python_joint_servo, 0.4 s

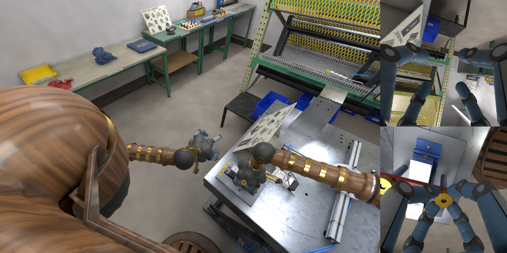R joints 27 74 -112 112 66 -77 -50, 512 3 130, 0 0 -100, -78 63 0, 24, tips 0 -22 178, 22 -1 178, 0 22 179, -22 0 179. L joints 87 58 -132 141 -12 -73 41, 562 238 228, 82 0 -58, -49 52 -70, 72, tips 0 46 179, 46 0 179, 0 -45 178, -45 0 179. Torso joints 483. Base. Camera 101 47 924, 53 38 -76, 57 -82 0
right.servo_j([0.467, 1.292, -1.947, 1.958, 1.158, -1.344, -0.874])
right.gripper.move(0.024)
right.move_thumb(0.000, -0.022, 0.178)
right.move_index(0.022, -0.001, 0.178)
right.move_middle(0.000, 0.022, 0.179)
right.move_ring(-0.022, 0.000, 0.179)
left.servo_j([1.514, 1.010, -2.301, 2.469, -0.213, -1.266, 0.714])
left.gripper.move(0.072)
left.move_thumb(0.000, 0.046, 0.179)
left.move_index(0.046, 0.000, 0.179)
left.move_middle(0.000, -0.045, 0.178)
left.move_ring(-0.045, 0.000, 0.179)
torso.move(0.483)
base.move(0.000, 0.000, 0.000)

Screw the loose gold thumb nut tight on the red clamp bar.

right.servo_j([0.512, 1.170, -1.863, 1.960, 1.086, -1.473, -0.126])
right.gripper.move(0.009)
right.move_thumb(0.000, -0.008, 0.171)
right.move_index(0.004, 0.000, 0.168)
right.move_middle(-0.001, 0.002, 0.168)
right.move_ring(-0.002, -0.002, 0.168)
left.servo_j([1.515, 1.010, -2.302, 2.469, -0.215, -1.265, 0.714])
left.move_index(0.046, 0.001, 0.179)
left.move_ring(-0.046, -0.001, 0.178)
